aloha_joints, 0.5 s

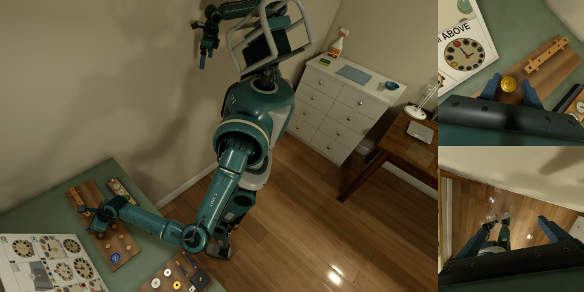R joints -3 133 28 122 133 -81 42, 328 -267 1274, 8 -2 -100, 0 -100 2, 110. L joints 8 53 -15 88 -141 50 25, 518 480 897, 60 12 -79, 21 -98 1, 47. Torso joints 508. Base. Camera 31 741 1810, 11 -67 -73, -95 -28 11
[0.137, 0.934, -0.253, 1.538, -2.463, 0.868, 0.444, 0.42, -0.044, 2.315, 0.481, 2.134, 2.327, -1.417, 0.735, 1.00, 0.508, 0.000, 0.000, 0.000]

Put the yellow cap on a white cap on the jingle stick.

[0.139, 0.914, -0.265, 1.506, -2.475, 0.840, 0.433, 0.39, -0.044, 2.315, 0.481, 2.134, 2.327, -1.417, 0.735, 1.00, 0.508, 0.000, 0.000, 0.000]
